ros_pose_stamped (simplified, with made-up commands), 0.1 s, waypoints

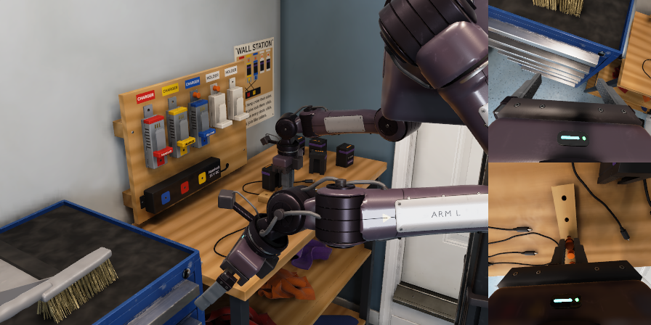R 435 -412 63, 0 0 -100, -26 -97 0, 16. L 364 303 218, 65 -1 -76, 0 -100 1, 110. Base. Camera 68 941 719, 33 -87 -37, -94 -34 -3
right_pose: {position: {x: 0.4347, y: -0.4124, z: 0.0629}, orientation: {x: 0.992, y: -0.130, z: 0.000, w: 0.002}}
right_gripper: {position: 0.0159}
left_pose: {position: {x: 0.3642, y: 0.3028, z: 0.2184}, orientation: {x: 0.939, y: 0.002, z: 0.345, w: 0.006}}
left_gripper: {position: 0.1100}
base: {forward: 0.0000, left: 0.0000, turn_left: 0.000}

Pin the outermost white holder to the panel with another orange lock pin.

right_pose: {position: {x: 0.4559, y: -0.4291, z: 0.1248}, orientation: {x: 0.988, y: -0.130, z: 0.078, w: 0.012}}
right_gripper: {position: 0.0002}
left_pose: {position: {x: 0.3642, y: 0.3032, z: 0.2182}, orientation: {x: 0.940, y: 0.002, z: 0.341, w: 0.007}}
base: {forward: -0.0002, left: -0.0003, turn_left: 0.000}
